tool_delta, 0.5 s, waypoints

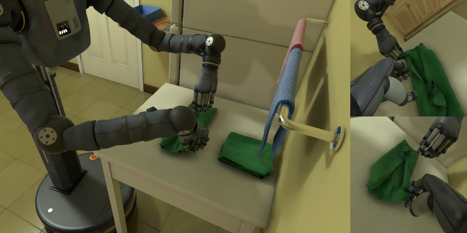R 66 575 575, 0 100 0, 47 0 88, 1, tips 16 44 121, 21 59 124, 4 61 124, -12 58 122, -28 60 109. L 109 517 748, 0 100 3, 30 -3 95, 36, tips 15 -21 124, 21 -73 125, 4 -72 125, -13 -74 122, -27 -75 110. Base. Camera 1422, 2 61 79, 100 -4 0

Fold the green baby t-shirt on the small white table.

R528482493500500500499t501506497i500495498m500498499r500500500l500500500 L500500501500500500499t500500500i500502500m500501500r500500500l500501500 B500500500
